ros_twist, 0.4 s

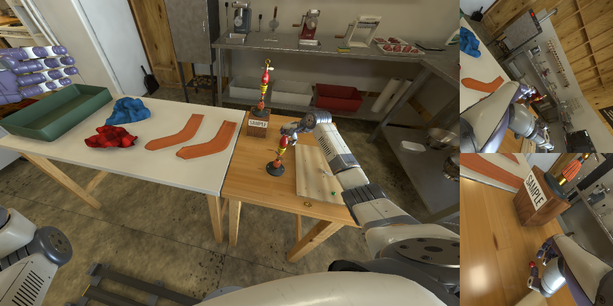R 644 -465 816, 2 -8 -100, 98 19 0, 10, tips 17 29 107, 18 65 107, 6 43 74, -10 40 66, -21 39 60. L 479 182 1299, -4 -100 7, -98 6 20, 96, tips 15 12 123, 21 -106 124, 4 -106 125, -13 -107 122, -28 -104 102. Camera 127 -22 1386, 66 -19 -73, -27 -96 0

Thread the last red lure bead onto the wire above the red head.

right_twist: {linear: {x: 0.000, y: -0.002, z: -0.043}, angular: {x: 0.00, y: 0.00, z: 0.00}}
right_gripper: {position: 0.010}
right_thumb: {thumb_x: 0.000, thumb_y: 0.000, thumb_z: 0.000}
right_index: {index_x: 0.000, index_y: 0.000, index_z: 0.000}
right_middle: {middle_x: 0.000, middle_y: 0.000, middle_z: 0.000}
right_ring: {ring_x: 0.000, ring_y: 0.000, ring_z: 0.000}
right_little: {little_x: 0.000, little_y: 0.000, little_z: 0.000}
left_twist: {linear: {x: 0.000, y: 0.000, z: 0.000}, angular: {x: 0.00, y: 0.00, z: 0.00}}
left_gripper: {position: 0.096}
left_thumb: {thumb_x: 0.000, thumb_y: 0.000, thumb_z: 0.000}
left_index: {index_x: 0.000, index_y: 0.000, index_z: 0.000}
left_middle: {middle_x: 0.000, middle_y: 0.000, middle_z: 0.000}
left_ring: {ring_x: 0.000, ring_y: 0.000, ring_z: 0.000}
left_little: {little_x: 0.000, little_y: 0.000, little_z: 0.000}
